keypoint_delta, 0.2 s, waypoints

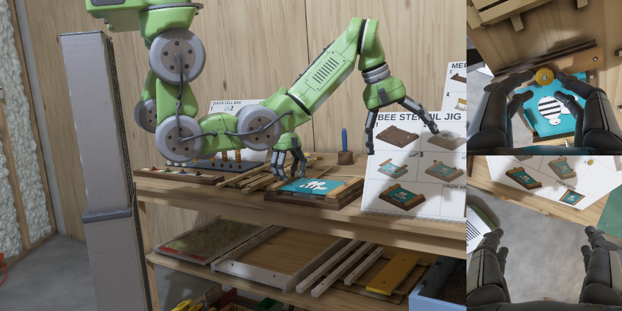R 374 215 1065, 34 94 6, 90 -30 -32, 126, tips 18 -74 147, 18 74 147, -18 74 147, -18 -74 147. L 152 398 1502, 1 100 0, 85 0 53, 37, tips 19 27 146, 18 -26 147, -18 -26 146, -18 26 146. Base. Camera 461, -2 20 98, 100 10 0

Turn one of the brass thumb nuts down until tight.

R500500500t500500500i500500500m500500500r500500500 L506499506481501524518501477t500501500i500500500m500500500r500500500 B500500500
